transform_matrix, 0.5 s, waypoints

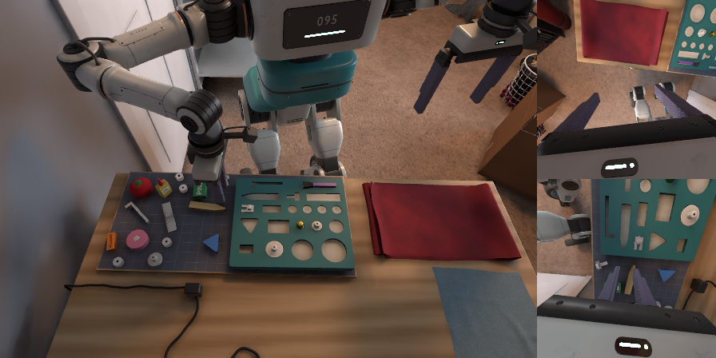R 379 -313 71, 1 0 -100, 95 -31 1, 30. L 380 213 249, 0 0 -100, 0 -100 0, 128. Camera 786 -287 702, -55 13 -83, 23 97 0
right matrix: 0.307 0.952 0.010 0.379 0.952 -0.307 0.002 -0.313 0.005 0.009 -1.000 0.071; gripper: 0.030
left matrix: 1.000 0.000 -0.001 0.380 0.000 -1.000 -0.001 0.213 -0.001 0.001 -1.000 0.249; gripper: 0.128

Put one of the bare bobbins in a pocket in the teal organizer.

right matrix: 0.407 0.913 0.003 0.314 0.913 -0.407 -0.004 -0.408 -0.002 0.005 -1.000 0.046
left matrix: 1.000 0.001 -0.001 0.380 0.001 -1.000 0.000 0.213 -0.001 0.000 -1.000 0.249
